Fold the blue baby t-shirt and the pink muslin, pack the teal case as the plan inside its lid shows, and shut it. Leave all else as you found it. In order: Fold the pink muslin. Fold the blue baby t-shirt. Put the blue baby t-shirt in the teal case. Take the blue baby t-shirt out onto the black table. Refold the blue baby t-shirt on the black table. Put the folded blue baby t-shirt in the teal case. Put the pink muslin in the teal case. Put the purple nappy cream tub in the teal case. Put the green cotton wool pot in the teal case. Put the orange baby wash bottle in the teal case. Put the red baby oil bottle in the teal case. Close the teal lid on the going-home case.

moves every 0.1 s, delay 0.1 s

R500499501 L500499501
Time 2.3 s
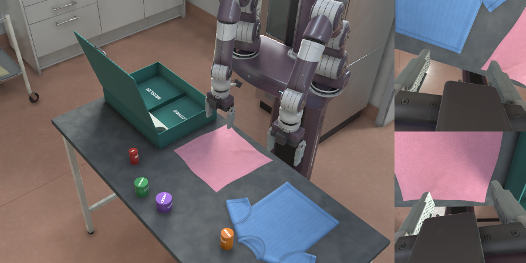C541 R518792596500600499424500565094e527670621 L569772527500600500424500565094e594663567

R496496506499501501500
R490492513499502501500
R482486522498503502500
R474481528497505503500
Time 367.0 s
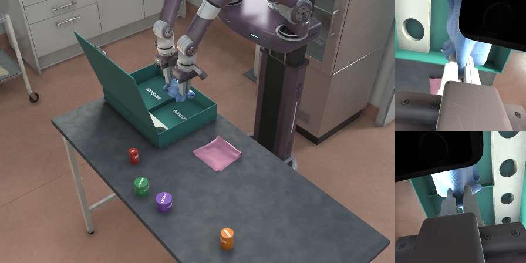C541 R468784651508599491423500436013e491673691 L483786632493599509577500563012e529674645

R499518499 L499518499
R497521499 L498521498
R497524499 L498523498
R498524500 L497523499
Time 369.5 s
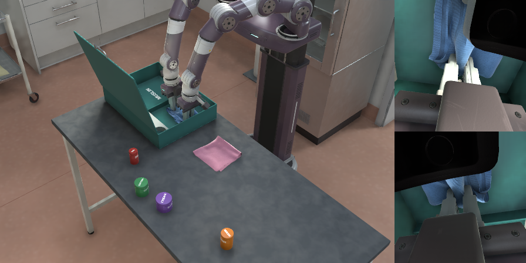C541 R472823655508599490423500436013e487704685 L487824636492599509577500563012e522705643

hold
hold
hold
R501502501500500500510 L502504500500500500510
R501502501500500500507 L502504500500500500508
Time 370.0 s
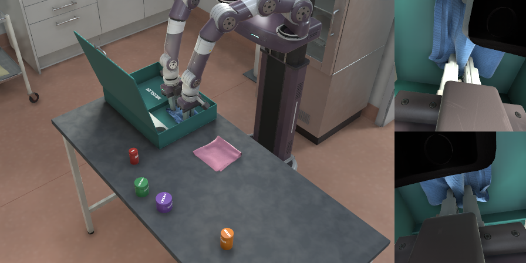C541 R472823655508599490423500436013e486704685 L487824636492599509577500563018e522705643

hold
R501502501501500500497 L501502501500500499497
R501502501501500500506 L501502501500500500506
hold
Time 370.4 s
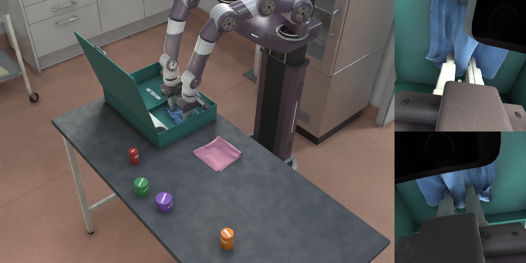C541 R472823655508599491423500436027e486704685 L487825636492599510578500563023e522706643

hold
R500501500
R501501500500500500508 L501502500500500499508
R501501501
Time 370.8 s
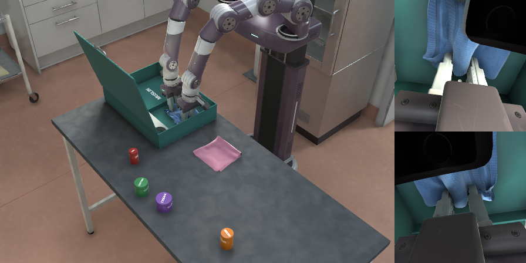C541 R472823654508599490423500436035e486704685 L487825636492599510578500563035e522706643

R501501501500500500507 L502502501500500500508
L502502501
R501501501500500500508 L502502501500500500507
hold
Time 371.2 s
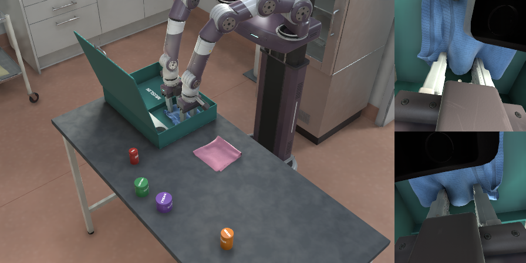C541 R472823654508599490423500436050e486704685 L487825636492599510578500563049e522706643

R501501501500500500508 L502502501499500500509
hold
R501501500500501500508 L501502501500500500508
hold
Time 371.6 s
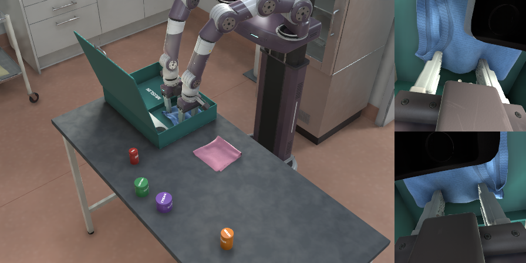C541 R472823655508599490423500436064e486704685 L487825636492599510578500563065e522706643

R501501501501500500508 L502502501500500500508
R501501501
R501501501500500500508 L502502501500500500508
hold
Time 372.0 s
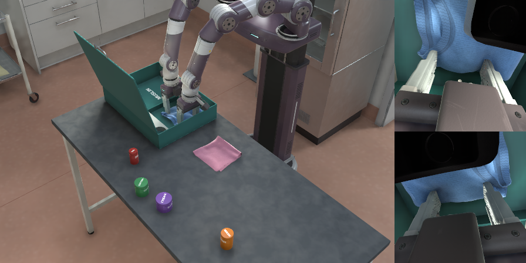C541 R472823655508599490423500436079e486704685 L487825636492599510578500563079e522706643

hold
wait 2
L502501501499500500500
R501498500 L502498501
R501491500 L502492501
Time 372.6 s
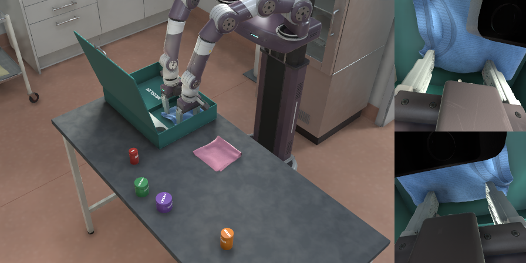C541 R472823655508599490423500436079e486704685 L487825636492599510578500563080e522705643

R501483501 L502484501
R501476501 L501476501
R501472501501500501497 L502471501
R501471501 L502470500499500499500
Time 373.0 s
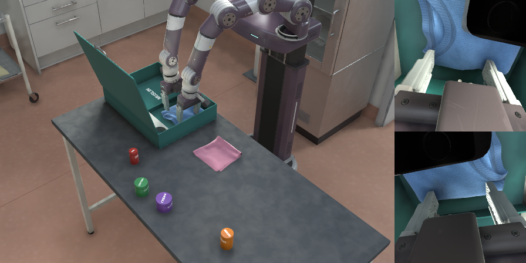C541 R472816655508599490423500437080e487695686 L487817636492599509578500563080e523697644

R500471501501500501500 L503471499499500498497
R500472501502500501500 L503471498498500498500
R500472501502500501500 L502471498498500499497
R500472501502500501500 L502471499498499499500
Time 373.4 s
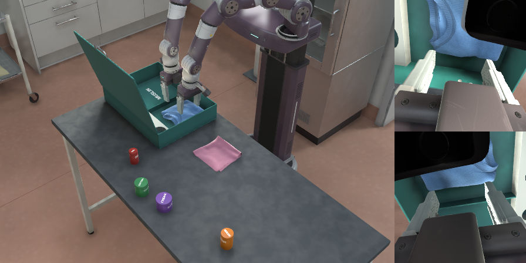C541 R472804655506600492423500436077e490685688 L488805635494600507577500563076e525686645

R500475501502500501500 L502475499
R500481502502500501500 L502481499499500498500
R500489501 L502488499
R500495500
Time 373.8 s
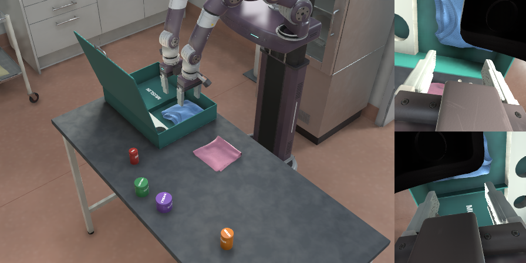C541 R471794655504600494423500437077e491678689 L488796635495600505577500564076e527679646

hold
hold
hold
L501499501 B500503500
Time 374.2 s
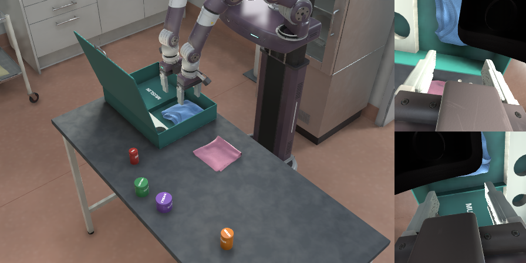C541 R471794655505600495423500437077e491678689 L488795635496600505577500564076e527679646

B500511500
R502499500 B500524500
B500537500
B501547500
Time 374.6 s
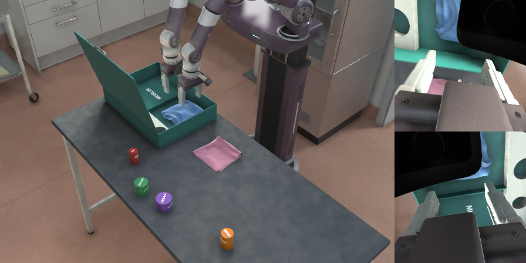C541 R475794651505600494423500437077e497678682 L492795631496600505577500564076e533679639

B501555500
B501562500
B501565500
B501566500
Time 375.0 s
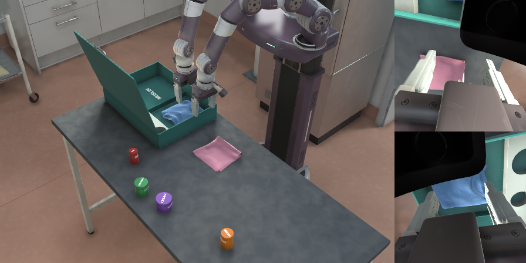C541 R491794631505600495423500437077e513678662 L507795611496600505577500564076e548679619

B500564500
B500559501
B501553501
B501543500
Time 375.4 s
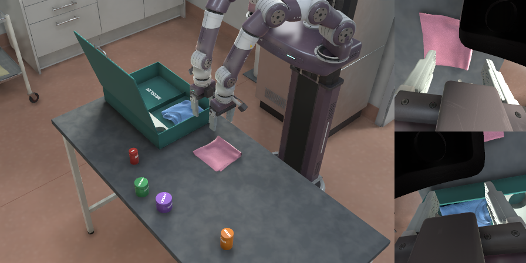C541 R507794610504600495423500436077e528678643 L524795590495600506577500564076e564679600

B500531500
B500518500
hold
hold
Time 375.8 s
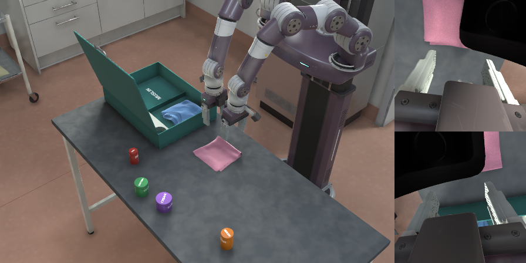C541 R514794601504600495423500436077e534678636 L531795581495600506577500564076e570679593

hold
hold
hold
hold
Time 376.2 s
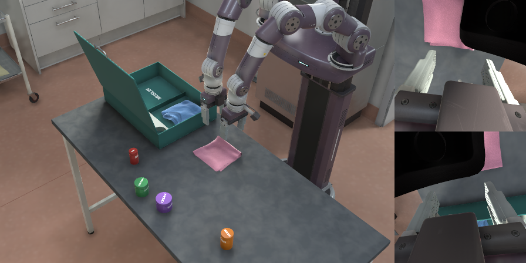C541 R514794602505600495423500437077e534678636 L531795582496600505577500564076e570679593

hold
hold
R500507499500499500495 L500507501500499500495
R499515497499498499487 L500515500501498501488
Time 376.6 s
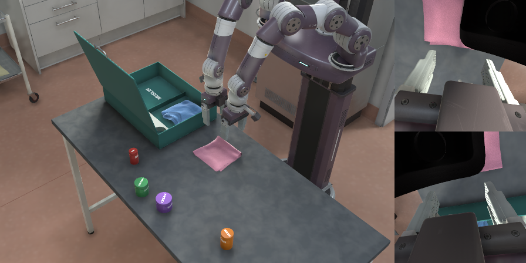C541 R514794602504600495423500436074e534679635 L531796581496600505577500564076e569680593

R498524494499497499500 L499524498501498501500
R497529493499497499493 L499529498501497501493
R497532493498497499500 L499533499501497501500
R497532493498497500500 L499532499501497502500
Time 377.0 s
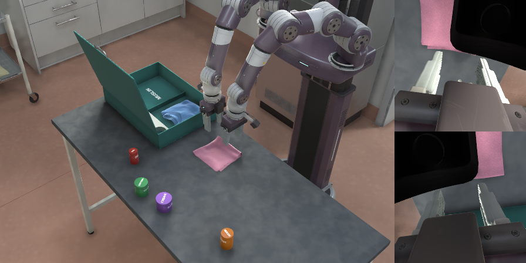C541 R513805599507600494426501433057e531691632 L530807581495600507574499567057e567690591

R499533496498498500500 L500532499
R500532498 L500532499500499501500
R500526500 L500526500
R501518500 L500518501
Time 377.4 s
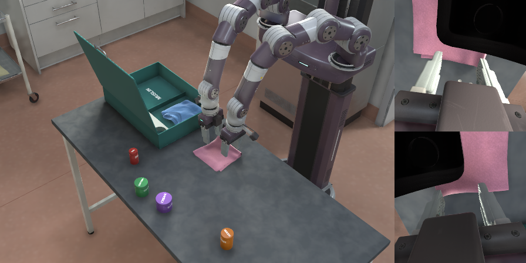C541 R512819597508599493427501431057e529704631 L530821580494599508573499568057e565703589

R501512501 L501511501
R501509501 L501509501
R500507501 L501508500
R501508501 L501507500
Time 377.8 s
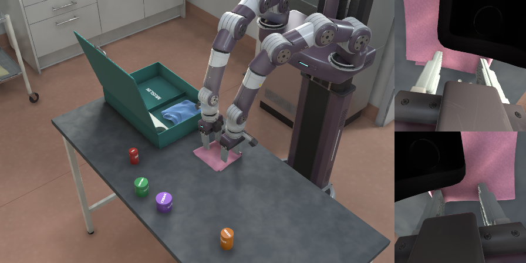C541 R512824597507599492427500431057e529708631 L530826580493599508573500568057e565707589

L501504500
R501501500500500500497 L501501500500499500497
hold
hold
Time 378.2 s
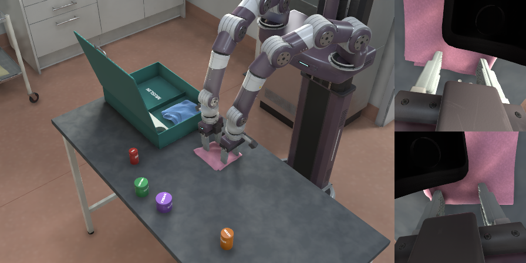C541 R512826597507599492427500431054e529709631 L530827580493599508572500569054e565708589

hold
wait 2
R501501501 L501501501500500501503
R501502501500500500503 L501502501
hold
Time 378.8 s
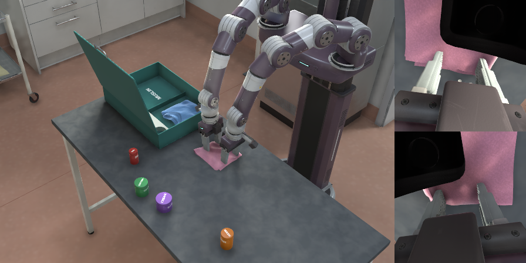C541 R512826597507599492427499431056e529709631 L530827580493599508572500569057e565708589

L501502501500500500497
hold
hold
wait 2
R501502501501500499490 L500502500500500500493
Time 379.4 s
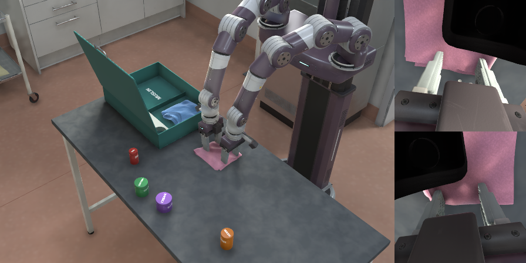C541 R512826597506599492427499431056e529709631 L530827580493599508572500569054e565708589

R501502501501500499490
hold
hold
R502502502500500499493 L501502501500500501492
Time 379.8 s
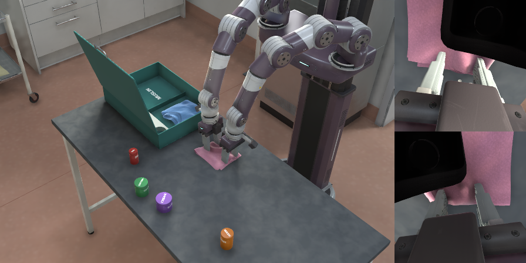C541 R512826597506599492427499432046e529710630 L530827580493599508572499569047e565709589

hold
hold
hold
hold
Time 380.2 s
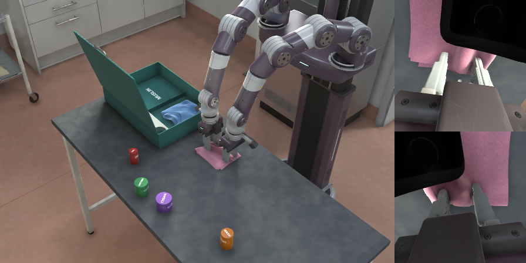C541 R512826597507599492427499432039e529709631 L530827580493599508572500569040e565708589

hold
R502502502501500499492 L501502500500500500491
hold
hold
hold
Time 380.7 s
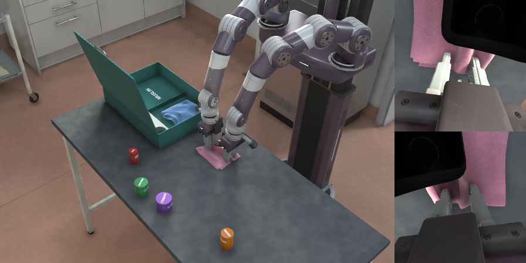C541 R512826597507599492427499431032e529709631 L530827580493599508572500569031e565708589

R502502502501500499491 L501502501500500500492
hold
hold
hold
R502502502500500500492 L501502501500500500490
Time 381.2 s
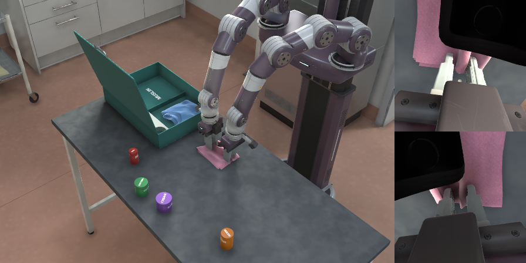C541 R512826597507599492427500431023e529710630 L530827580493599508572500569024e565708589

L501502501500500500490
hold
hold
R501502501500500499493 L501502500500500500494
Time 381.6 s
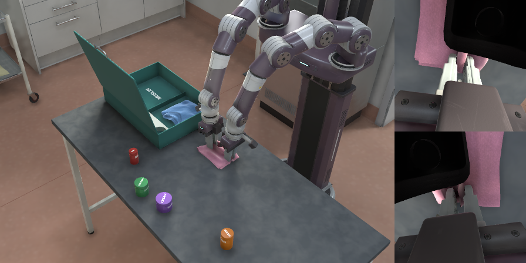C541 R512826597506599492427499431016e529709630 L530827580493599508572500569015e565708589

hold
hold
hold
R502502502501500500495 L501502500500500501495
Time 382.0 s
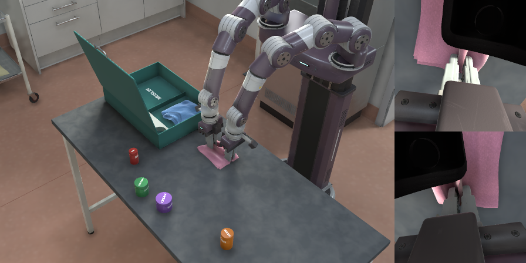C541 R512826597507599492427499431010e529709631 L530827580493599508572499569011e565708589

R502502502501500500495 L501502500500500500495
L502502501500500500500
R501502502
hold
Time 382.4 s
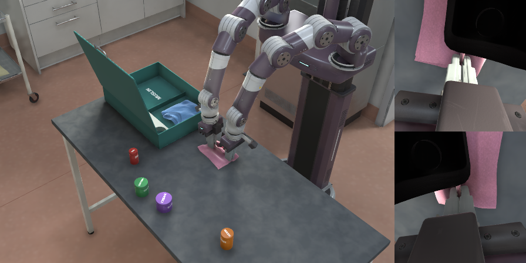C541 R512826597507599492427500432005e529709630 L530827580493599508573500569005e565708589

R501502502500499500490 L502502501500500500490
hold
hold
R502502502501500500500
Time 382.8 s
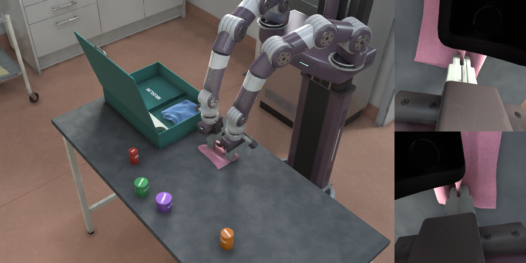C541 R512826597507599492427499431004e529709631 L530827580493599508573500569004e565708589

hold
hold
R501502502
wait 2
R501498502 L501498500
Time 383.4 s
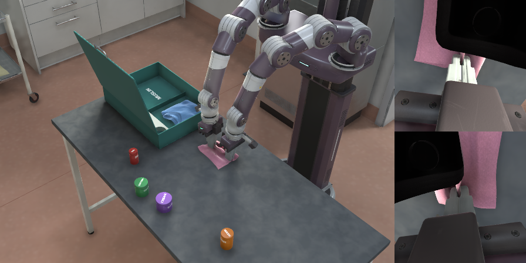C541 R512826597507599492427500431004e529709631 L530827580493599508573500569004e565708589

R500494501 L501494499
R499489500 L499488499
R498484499 L499484499
R498482499 L499482498
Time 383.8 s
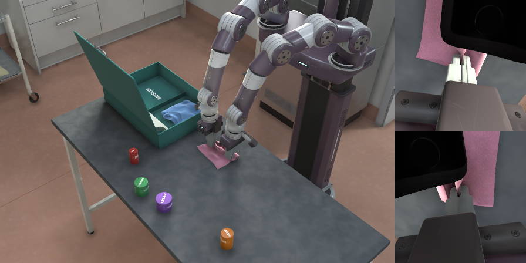C541 R511822597507599492427500431004e529706631 L529823580493599508573500569003e565704589

R498482498 L498482497
R497483498 L497483497
R496483497 L497483498
R497483498 L497483498
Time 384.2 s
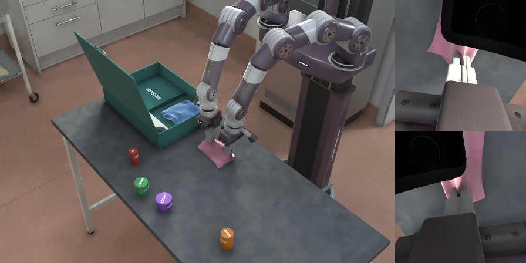C541 R510815595507599492428500431004e529700631 L527816578492599508573500569003e565699589

R497484498 L498484498
R498487499 L498486498
R499490499 L499490499
R500495500
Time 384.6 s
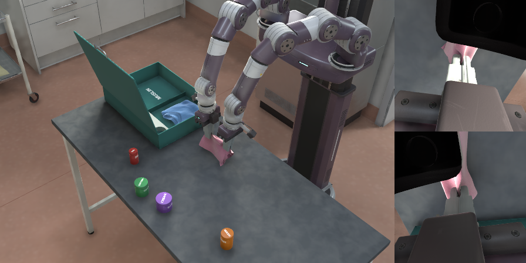C541 R509810594507599492427500431004e529696632 L526811578493599508573500569003e566695589

hold
hold
hold
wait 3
R500492500500501500500 L500491499
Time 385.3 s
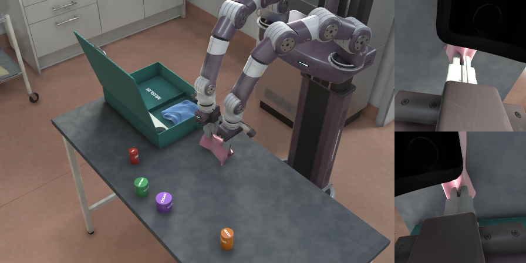C541 R508809594507599493427500431004e529696632 L526810577493599508573500569003e566695589

R499483500 L499483499500501500500
R499474499500502500500 L498475498500502500500
R499470499500502500500 L498469498499502500500
R498467499500502500500 L497466497500502500500
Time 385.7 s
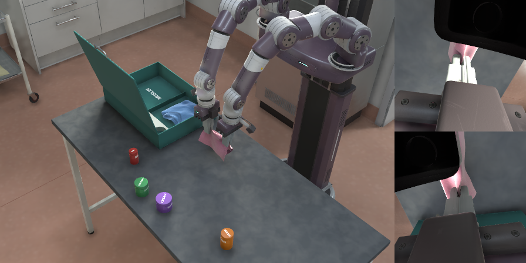C541 R508800594507599492426500433004e530688633 L525801576492599507574501567003e568687589

R498466499500502500500 L497466497500503499500
R498467499501502500500 L497467497500503499500
R498468499501502500500 L497468497500502500500
R498474499500502500500 L498474498500502500500
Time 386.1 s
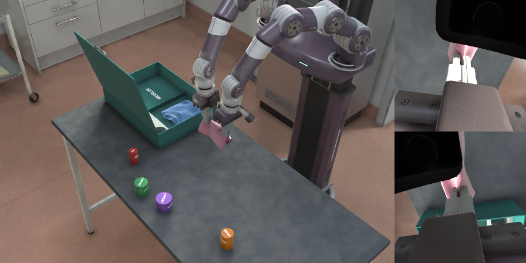C541 R507786593507599492424500435004e532678636 L523788575493599508576500565003e571678590

R499482500 L499482499
R500491500501501500500 L500491500
hold
R501499500500500500500 L501499500
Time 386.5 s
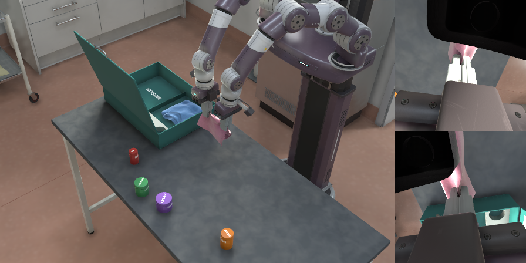C541 R506782593507599492423500437004e533676637 L523783575493599508577500564003e572675590

L501499500
hold
hold
hold
B500498500
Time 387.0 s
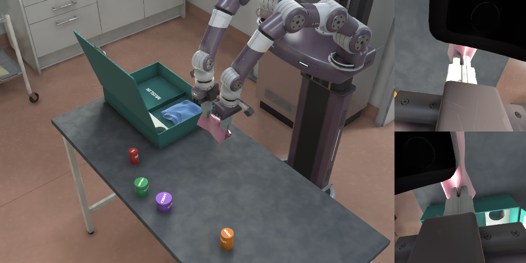C541 R506781593507599492423500436004e533676637 L523783574493599508577500564003e572675590

B500492500
B500484500
B500475500
B500466500
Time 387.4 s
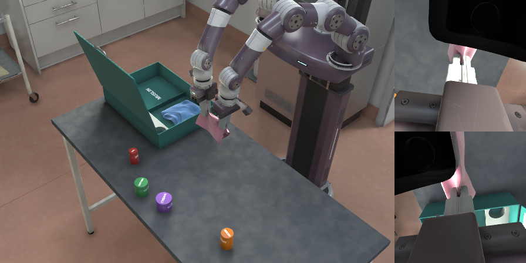C541 R503781597507599492423500436004e529676642 L519783578493599508577500564003e568675595

B499458499
B499451499
B500445499
B500439500
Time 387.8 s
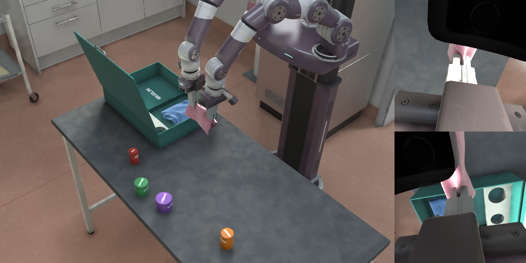C541 R490781613507599492423500437004e516676657 L506783595493599508577500563003e555675611

B499435500
B499432499
B500429499
B500428499
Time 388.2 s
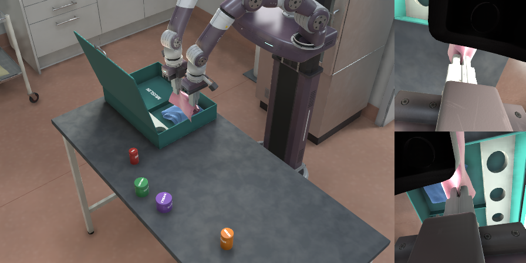C541 R472781635507599492423500437004e499676679 L488783617493599508577500563003e537675633

B499426499
B499427499
B500429500
B500433500
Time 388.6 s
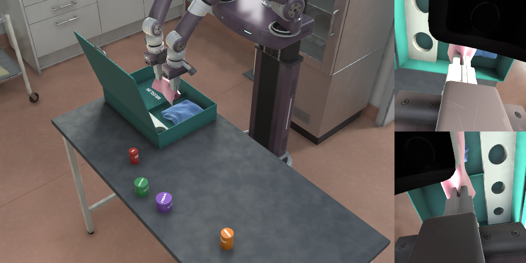C541 R452781660507599492423500437004e479676704 L469783642493599508577500563003e518675657

B499437499
B499443499
B500449499
B500456500
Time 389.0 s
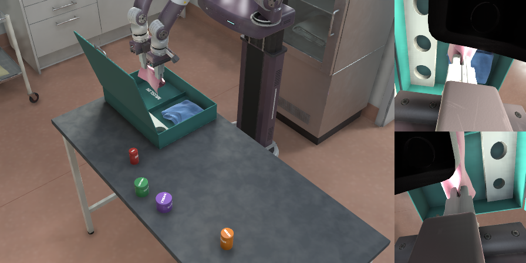C541 R437781679507599492422500437004e464676723 L453783661494599508578500563003e503675676

B500462500
B499471500
B500480499
B500489499
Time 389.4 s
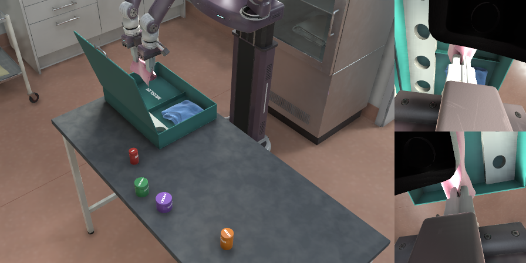C541 R429782690507599492422500437004e456676733 L445783671494599508578500563003e495675686

hold
hold
hold
hold
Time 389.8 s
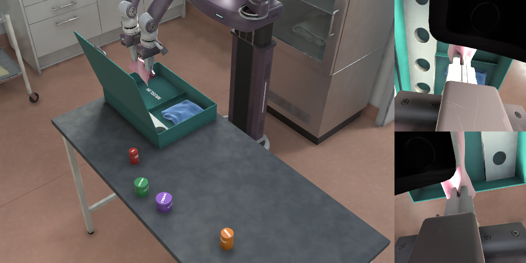C541 R429781690507599492422500437004e455676734 L445783671493599508578500563003e494675687

hold
R499504501 L499504501
R499510498 L499510498
R498516496 L498516496
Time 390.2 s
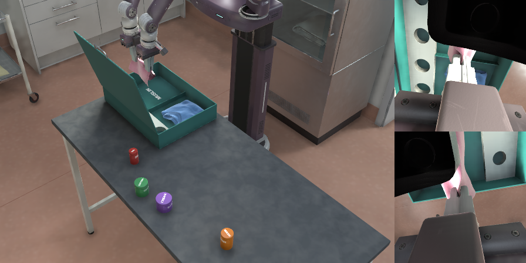C541 R428784690507599492422500437004e455678733 L444785671494599508578500563003e493677686

R497519495 L497519495
R496521496 L496521495
R496521496 L496521495
R496521496 L496521495
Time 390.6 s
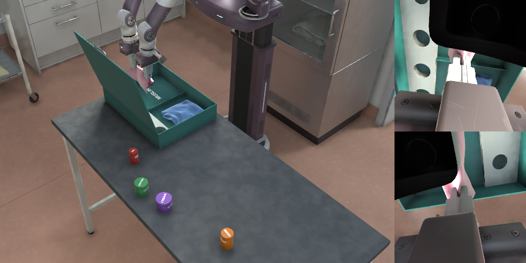C541 R426793687507599492422501437004e453686731 L443794669494599508578500563003e490686684

R497521496 L497520495
R497522497 L497521496
R498522497 L498521497
R499521499 L500521499
